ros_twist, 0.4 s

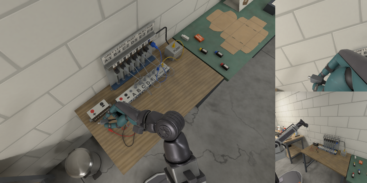R 600 78 1380, 11 81 -57, 99 -13 0, 0, tips 17 38 122, 16 63 122, 7 33 70, -8 29 64, -17 31 56. Base. Camera 411 50 1949, 38 -20 -90, -50 -87 -2

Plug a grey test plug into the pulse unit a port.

twist: {linear: {x: 0.000, y: 0.000, z: 0.000}, angular: {x: 0.00, y: 0.00, z: 0.00}}
gripper: {position: 0.000}
thumb: {thumb_x: 0.000, thumb_y: 0.000, thumb_z: 0.000}
index: {index_x: 0.000, index_y: 0.000, index_z: 0.000}
middle: {middle_x: 0.000, middle_y: 0.000, middle_z: 0.000}
ring: {ring_x: 0.000, ring_y: 0.000, ring_z: 0.000}
little: {little_x: 0.000, little_y: 0.000, little_z: 0.000}
cmd_vel: {linear: {x: 0.000, y: 0.000}, angular: {z: 0.000}}
